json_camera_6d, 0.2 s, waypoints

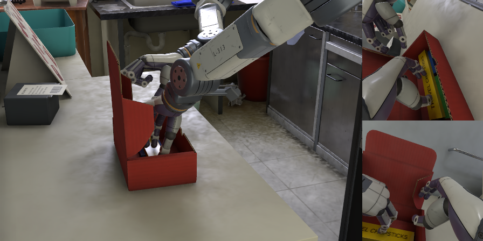R -96 -52 1169, -46 88 -14, -84 -48 -26, 44, tips 15 16 125, 23 74 125, 6 78 125, -10 40 66, -22 39 59. L -52 58 1106, -25 92 31, 41 39 -82, 47, tips 14 -16 124, 24 -77 125, 6 -78 125, -10 -40 66, -21 -39 59. Base. Camera 1311, 0 -92 -39
{"right": {"position": [-0.096, -0.052, 1.169], "rotation": [0.293, 0.002, -0.956, -0.839, -0.478, -0.259], "gripper": 0.044, "thumb": [0.015, 0.016, 0.125], "index": [0.023, 0.074, 0.125], "middle": [0.006, 0.078, 0.125], "ring": [-0.010, 0.040, 0.066], "little": [-0.022, 0.039, 0.059]}, "left": {"position": [-0.052, 0.058, 1.106], "rotation": [0.879, 0.080, 0.470, 0.405, 0.394, -0.825], "gripper": 0.047, "thumb": [0.014, -0.016, 0.124], "index": [0.024, -0.077, 0.125], "middle": [0.006, -0.078, 0.125], "ring": [-0.010, -0.040, 0.066], "little": [-0.021, -0.039, 0.059]}, "base": [0.000, 0.000, 0.000]}

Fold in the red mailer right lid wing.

{"right": {"position": [-0.108, -0.039, 1.150], "rotation": [0.250, 0.009, -0.968, -0.733, -0.652, -0.195], "gripper": 0.046, "thumb": [0.016, 0.016, 0.125], "index": [0.025, 0.075, 0.125], "middle": [0.006, 0.077, 0.125], "ring": [-0.010, 0.040, 0.065], "little": [-0.021, 0.039, 0.059]}, "left": {"position": [-0.050, 0.067, 1.108], "rotation": [0.879, 0.068, 0.472, 0.410, 0.398, -0.821], "gripper": 0.046, "thumb": [0.019, -0.017, 0.125], "index": [0.024, -0.077, 0.126], "middle": [0.006, -0.077, 0.125], "ring": [-0.010, -0.041, 0.065], "little": [-0.021, -0.039, 0.059]}, "base": [0.000, 0.000, -0.001]}
